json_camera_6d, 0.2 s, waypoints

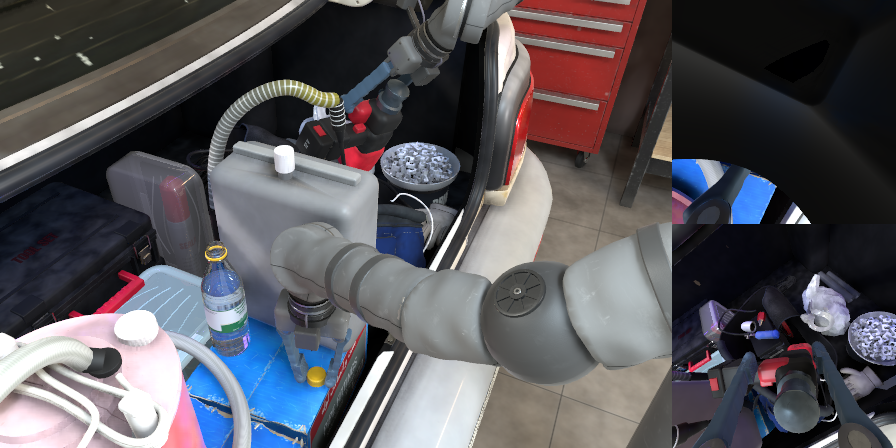R 60 -230 1064, -55 36 75, 72 -25 65, 86. L -30 229 898, 1 75 66, 98 12 -15, 30. Camera 922, 0 -79 -62
{"right": {"position": [0.060, -0.230, 1.064], "rotation": [-0.424, -0.897, 0.125, 0.721, -0.251, 0.645], "gripper": 0.086}, "left": {"position": [-0.030, 0.229, 0.898], "rotation": [0.192, -0.648, 0.737, 0.981, 0.118, -0.152], "gripper": 0.030}}

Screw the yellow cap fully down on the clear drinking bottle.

{"right": {"position": [0.058, -0.237, 1.059], "rotation": [-0.319, -0.943, 0.096, 0.747, -0.188, 0.638], "gripper": 0.070}, "left": {"position": [-0.031, 0.205, 0.877], "rotation": [0.192, -0.648, 0.737, 0.981, 0.119, -0.151], "gripper": 0.019}}
